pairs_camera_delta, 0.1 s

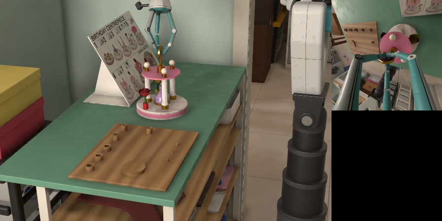R -22 -209 1968, -1 100 -3, 74 3 67, 4, tips 0 -7 198, 6 1 197, -10 7 199. Camera 813, -2 -92 -40

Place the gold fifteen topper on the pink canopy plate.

position x=+0 y=+5 z=+3 grip=-4 thumb thumb_x=+0 thumb_y=+6 thumb_z=-2 index index_x=-8 index_y=-2 index_z=-3 middle middle_x=+13 middle_y=-10 middle_z=-5
